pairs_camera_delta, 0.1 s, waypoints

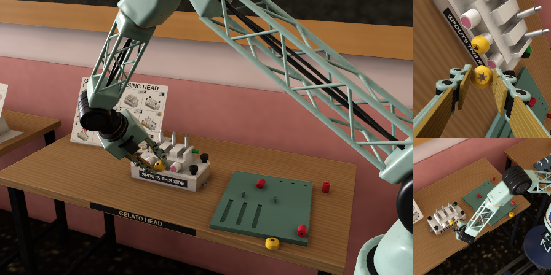R -171 87 1366, 41 48 78, 77 -64 -1, 38. Base. Camera 765, 2 -92 -40

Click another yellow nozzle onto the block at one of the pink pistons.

position x=-14 y=-11 z=+4 rotation rx=+2.8 ry=-6.2 rz=-18.4 grip=-8 | base forward=+0 left=+0 turn_left=-0.1
